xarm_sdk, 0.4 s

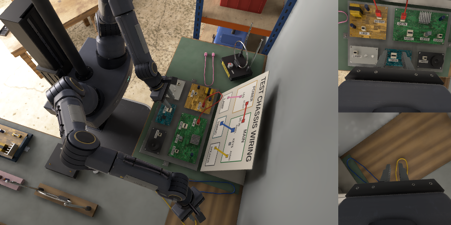R 674 -455 89, 39 -22 -90, -48 -88 0, 22. L 437 -32 113, 41 0 -91, 0 -100 0, 40. Base. Camera 615 -510 1029, -16 41 -90, 95 31 -3
right.set_servo_cartesian([673.9, -454.9, 89.5, 179.8, -26.5, -28.7])
right.set_gripper_position(172)
left.set_servo_cartesian([436.6, -31.8, 113.0, -179.8, -24.3, -0.2])
left.set_gripper_position(307)
base.move(0.0, 0.0, 0.0)

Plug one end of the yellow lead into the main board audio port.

right.set_servo_cartesian([673.0, -454.2, 44.7, 180.1, -27.0, -28.6])
left.set_servo_cartesian([436.6, -31.8, 112.9, -179.9, -24.3, -0.2])
base.move(-0.1, 0.1, 0.0)
